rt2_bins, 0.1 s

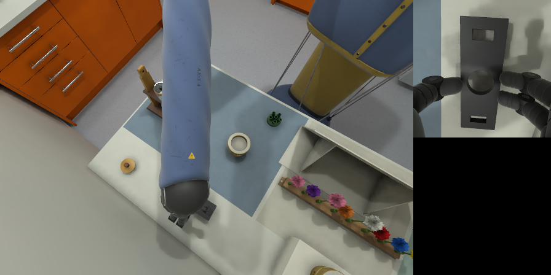R 938 32 47, 0 1 -100, 95 31 1, 48, tips 0 -38 162, 15 32 160, -15 32 160. Base. Camera 885 102 782, -18 -27 -94, -76 65 -4

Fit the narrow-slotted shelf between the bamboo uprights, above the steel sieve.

0 128 127 134 129 123 128 201 128 128 128 128 128 128 128 128 128 128 128 128
